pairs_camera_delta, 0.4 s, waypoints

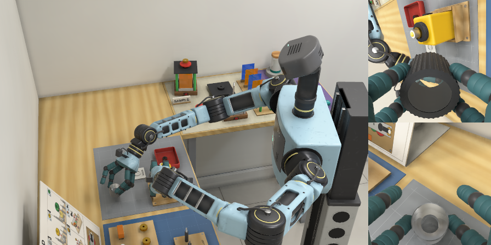R -253 230 1731, -52 85 -14, -77 -38 51, 57, tips 19 -37 131, 19 36 131, -19 26 131, -19 -25 131. L -84 178 1549, -17 6 98, -3 100 -6, 39, tips 19 27 130, 19 -27 130, -19 -26 130, -19 26 131. Base. Camera 1302, -1 -79 -61

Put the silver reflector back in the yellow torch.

R: position x=+49 y=-86 z=-55 rotation rx=+0.1 ry=-0.8 rz=-0.6 grip=+1 thumb thumb_x=+0 thumb_y=+0 thumb_z=+0 index index_x=+0 index_y=+0 index_z=+0 middle middle_x=+0 middle_y=-18 middle_z=-5 ring ring_x=+0 ring_y=+18 ring_z=-5 | L: position x=+0 y=+0 z=+0 grip=-15 thumb thumb_x=-1 thumb_y=-12 thumb_z=-3 index index_x=+2 index_y=+19 index_z=-6 middle middle_x=+2 middle_y=+16 middle_z=-5 ring ring_x=+3 ring_y=-17 ring_z=-5
